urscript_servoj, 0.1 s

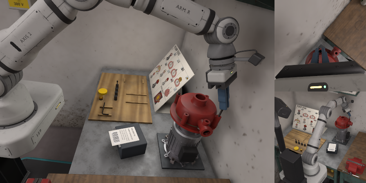R joints -5 42 65 -21 57 53, 790 -3 326, 32 -27 -91, -64 -77 0, 9. Torso joints 476. Base. Camera 507 -429 637, 1 82 -58, 99 7 11
servoj([-0.0871, 0.7300, 1.1323, -0.3632, 0.9907, 0.9335])
rq_move(235)
set_torso([0.476])
set_base([0.000, 0.000, 0.0000])

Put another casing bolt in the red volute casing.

servoj([-0.0870, 0.7371, 1.1592, -0.3717, 0.9591, 0.9482])
rq_move(255)
